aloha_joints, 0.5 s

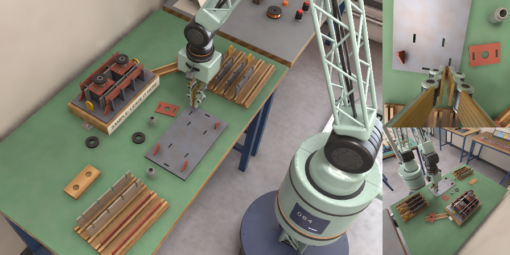R joints 88 22 132 -3 24 -85, 42 -540 893, -2 -3 -100, 0 -100 3, 4. Torso joints 21. Base. Camera 878 -60 2001, -52 -31 -80, -54 84 3
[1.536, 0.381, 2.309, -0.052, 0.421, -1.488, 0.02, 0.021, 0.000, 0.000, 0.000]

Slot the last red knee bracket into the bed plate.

[1.520, 0.411, 2.307, -0.006, 0.382, -1.513, 0.00, 0.021, 0.000, 0.000, 0.000]
